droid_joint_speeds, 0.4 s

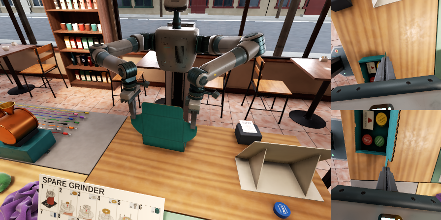R joints 92 20 -91 81 -88 90 -28, 681 -79 205, 0 0 -100, 100 -2 0, 2. L joints 107 34 -117 86 106 -75 -41, 679 240 204, 0 0 -100, 100 4 0, 2. Torso joints 676. Base. Camera 1369 303 756, -80 -24 -56, -28 96 -1

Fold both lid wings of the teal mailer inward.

[0.01, 0.03, -0.01, 0.22, 0.01, 0.00, 1.47, 1.00, 0.12, 0.02, -0.14, 0.25, 0.03, 0.12, 1.47, 0.99, 0.001, 0.000, 0.000, 0.000]
